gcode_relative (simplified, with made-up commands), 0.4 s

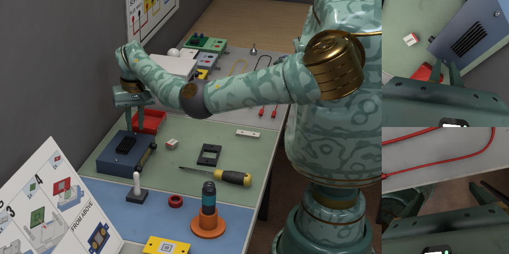R 148 -368 -8, 0 0 -100, 0 -100 0, 110. L 570 28 73, 0 1 -100, 87 50 1, 20. Base. Camera 56 1288 900, 23 -82 -52, -96 -27 1

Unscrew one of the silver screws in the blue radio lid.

T2 G91 G1 X-0.8 Y1.4 Z-6.7
